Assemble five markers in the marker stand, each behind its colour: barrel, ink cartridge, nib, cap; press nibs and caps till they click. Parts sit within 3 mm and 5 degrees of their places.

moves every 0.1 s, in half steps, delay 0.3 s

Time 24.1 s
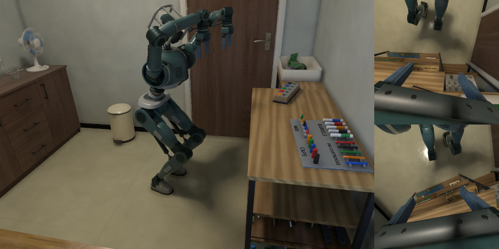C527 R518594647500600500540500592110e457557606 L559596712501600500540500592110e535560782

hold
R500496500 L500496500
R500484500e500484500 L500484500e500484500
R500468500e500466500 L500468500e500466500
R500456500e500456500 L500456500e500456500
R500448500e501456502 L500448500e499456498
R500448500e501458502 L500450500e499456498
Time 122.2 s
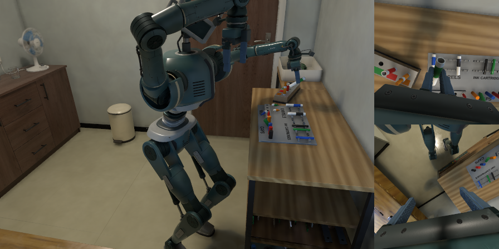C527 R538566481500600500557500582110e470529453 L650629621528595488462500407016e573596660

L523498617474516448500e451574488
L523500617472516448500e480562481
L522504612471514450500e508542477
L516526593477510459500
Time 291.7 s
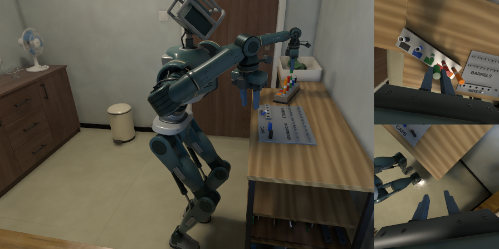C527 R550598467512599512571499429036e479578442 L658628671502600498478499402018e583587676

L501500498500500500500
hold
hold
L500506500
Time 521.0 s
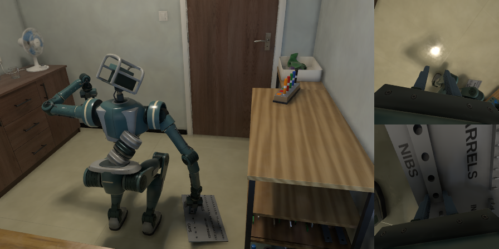C527 R489860608479598497597522513030e494732594 L314691712500600510599499515036e263671663

R505460504497500524500
R505460504496500526500
R506460505497500524500
R506462505497500524500
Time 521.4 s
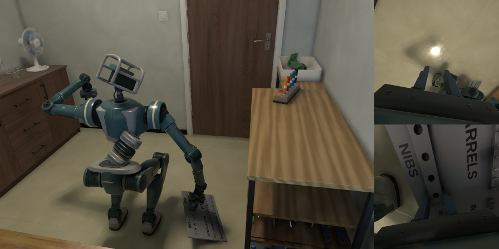C527 R489851608463593495592538512030e498728593 L314691712500600510599499515036e263671663

R507462504497500524500
R506464505497500524500
R505464504497500524500
R505466504497500524500
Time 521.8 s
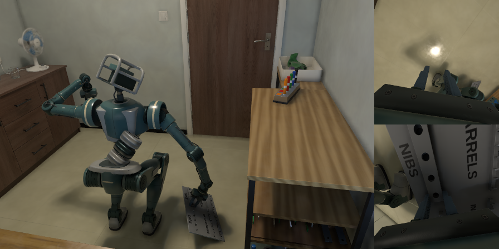C527 R490844609447584493584553511030e500727595 L314691712500600510599499515036e263671663

R506466502496500523500
R503466503497500521500
R502464501497500521500
R502466501497500519500
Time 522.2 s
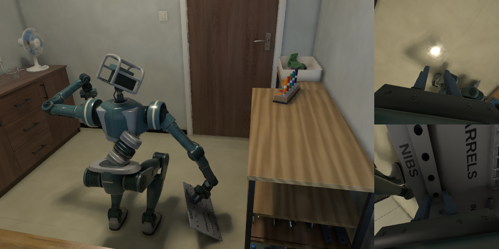C527 R492837610435575491575566510030e501728598 L314691712500600510599499515036e263671663

R504468501497500513500
R504468498496500510500
R504468498496500507500
R504472498498498506500
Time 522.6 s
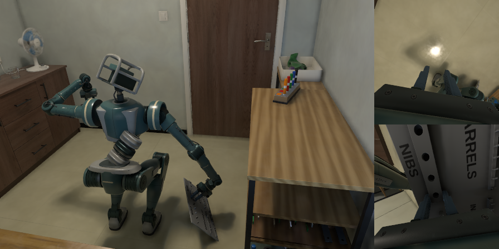C527 R492831610423563490563577508030e500730602 L314691712500600510599499515036e263671663

R501476498498498506500
R502480501
R500484500
R503488500
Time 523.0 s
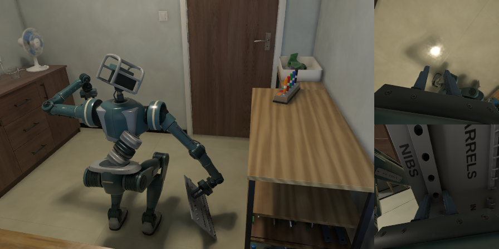C527 R492824610419557489557582507030e503727601 L314691712500600510599499515036e263671663

R503490500
hold
hold
R501498498
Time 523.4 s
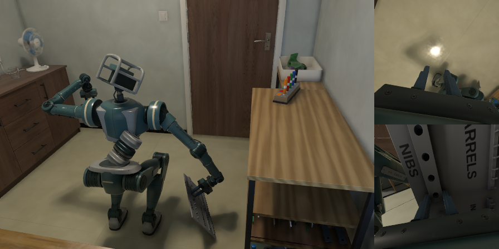C527 R492821610418556489556583507030e505725599 L314691712500600510599499515036e263671663

hold
hold
hold
R503498500
R504498498
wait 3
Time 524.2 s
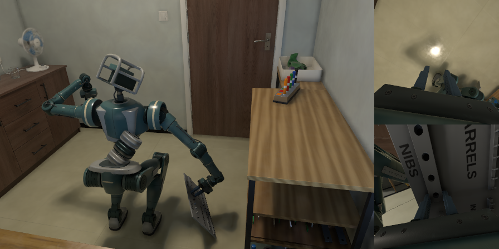C527 R492821610418556489556583507030e504725599 L314691712500600510599499515036e263671663

R502494501 L500498500
R502490501e500492500 L500494500e500492500
R503482500e499486502 L500486500e498484499
R501476498e499478502 L500478500e500476497
R503468500e503468500 L500472500e498470499
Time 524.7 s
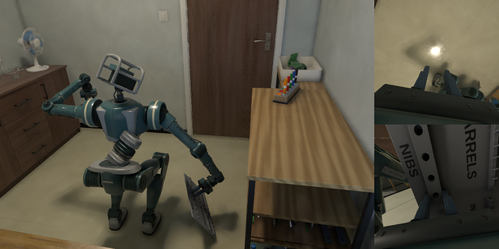C527 R492821610418556489556583507030e505724599 L314690712500600510599499515036e263671663

R503460500e503462500 L499464502e500462500
R503452500e503454500 L499458502e500456500
R500446500e505448497 L500452500e500452500
R501442498e509442492 L500444500e502454504
